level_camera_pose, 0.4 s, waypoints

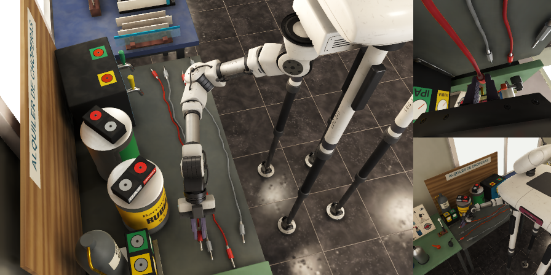R -18 1223 395, 9 73 -68, 99 1 14, 15. Base. Camera 1305, 0 85 52, 100 0 0
R495806349509573432599501514015 B500500500

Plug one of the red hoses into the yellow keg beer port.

R491770359501594465597508524000
